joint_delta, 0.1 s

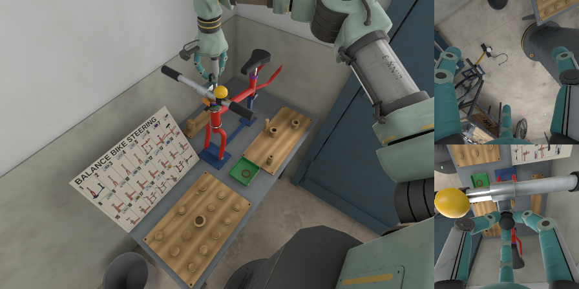R joints 115 42 -121 62 -101 105 -158, 589 -403 451, 0 0 -100, 75 -66 0, 23, tips 0 -19 147, 17 10 148, -17 9 148. L joints 135 58 -106 102 -114 138 -98, 408 349 594, 0 0 -100, 0 -100 0, 142, tips 0 82 147, 71 -41 147, -71 -41 147. Torso joints 480. Base. Camera 246 47 897, 34 -45 -82, -82 -57 -3

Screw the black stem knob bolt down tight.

R497502507501493506664483t500518491i480487487m521489486 B500500500
